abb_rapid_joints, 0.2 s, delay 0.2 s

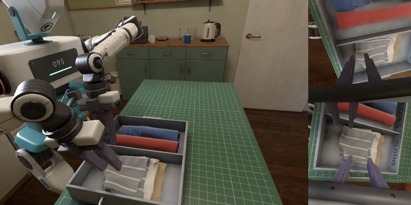R joints 81 53 -68 103 -87 85 -56, 500 -191 131, 16 32 -93, 95 22 24, 44. L joints 111 3 -103 95 100 -67 12, 422 -100 116, 18 -17 -97, 97 22 14, 28. Torso joints 294. Base. Camera 766 -416 508, -40 77 -50, 90 43 -5
T_ROB_R: MoveAbsJ [80.8,52.7,-68.0,102.6,-87.3,85.0,-55.8], vmax, fine, tool0;
T_ROB_R: g_MoveTo 43.7;
T_ROB_L: MoveAbsJ [110.9,2.9,-102.8,94.8,99.5,-67.3,12.4], vmax, fine, tool0;
T_ROB_L: g_MoveTo 27.9;
Set_torso [294.5];
Set_base [0.0,0.0,0.0];

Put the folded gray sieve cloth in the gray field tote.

T_ROB_L: MoveAbsJ [113.8,6.0,-100.2,94.7,103.3,-70.8,9.0], vmax, fine, tool0;
Set_base [0.0,0.1,0.0];
